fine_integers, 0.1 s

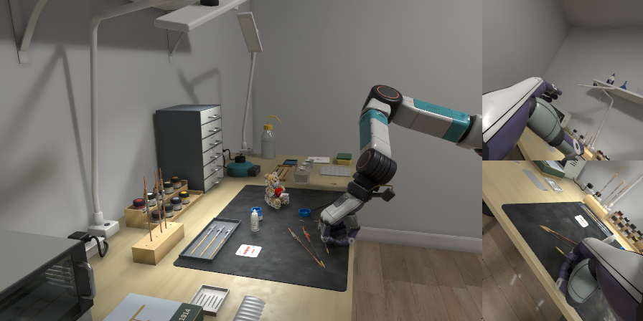R 666 -229 -5, -5 9 -99, 90 -42 -8, 0, tips 17 42 102, 20 51 102, 7 34 78, -8 30 71, -17 31 63. L 563 70 352, 50 -86 -11, -81 -41 -41, 93, tips 15 10 122, 21 -103 119, 4 -105 123, -13 -106 119, -28 -101 98. Camera 1250 387 440, -44 -86 -25, -89 46 -3
66649,-22893,-548,-25643,-16344,-53,0,1741,4239,10240,2005,5091,10182,673,3377,7808,-818,2966,7068,-1728,3109,6288,56290,7048,35211,15396,-14005,17716,9310,1497,968,12203,2126,-10339,11906,399,-10490,12291,-1257,-10562,11937,-2837,-10149,9843

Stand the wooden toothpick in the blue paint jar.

66401,-22729,-634,-25629,-16361,-42,0,1744,4475,10113,2037,4795,9974,668,3392,7794,-845,2948,6923,-1683,3066,6372,56038,7158,35265,15377,-14013,17730,9310,1497,967,12203,2127,-10338,11906,399,-10490,12291,-1257,-10562,11937,-2837,-10149,9843
